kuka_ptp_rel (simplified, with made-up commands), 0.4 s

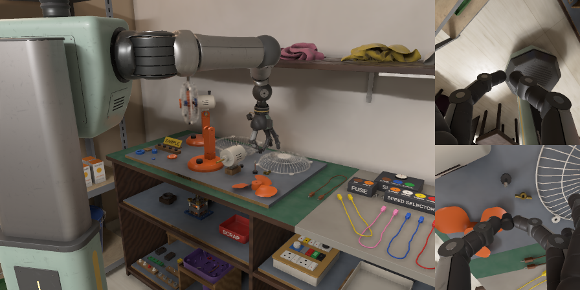R joints 90 50 -111 65 -71 9 151, 591 -464 918, 0 1 -100, 70 -71 0, 12, tips 0 -16 144, 23 78 145, 0 13 146, -23 78 145. L joints -43 120 18 121 -54 5 -117, 410 395 964, -1 0 -100, 25 -97 -1, 3, tips 0 11 145, 23 -103 129, 0 -9 146, -23 -103 129. Torso joints 809. Base. Camera -725 -541 1369, 93 18 -31, 18 -98 -2

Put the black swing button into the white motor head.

R: PTP_REL {A1 1.48, A2 -8.42, A3 4.27, A4 -0.87, A5 -5.23, A6 -0.39, A7 6.96}
R: GRIP(0.2)
L: PTP_REL {A1 0.09, A2 -0.01, A3 0.00, A4 0.08, A5 -0.06, A6 0.00, A7 0.05}
L: GRIP(2.6)
